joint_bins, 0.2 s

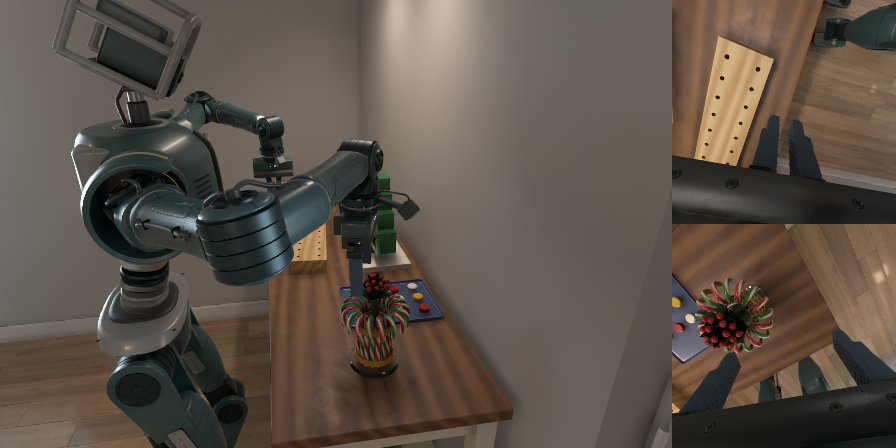R joints 113 63 -104 118 -79 90 -101, 394 -264 285, 1 1 -100, -43 -90 -1, 100. L joints 138 79 -138 137 -84 84 141, 299 301 235, -2 0 -100, -100 6 2, 12. Torso joints 475. Base. Camera 196 -917 679, 21 89 -40, 97 -24 -3

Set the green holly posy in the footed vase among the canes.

130 143 129 134 127 133 120 231 128 128 128 128 128 128 128 28 128 128 128 128
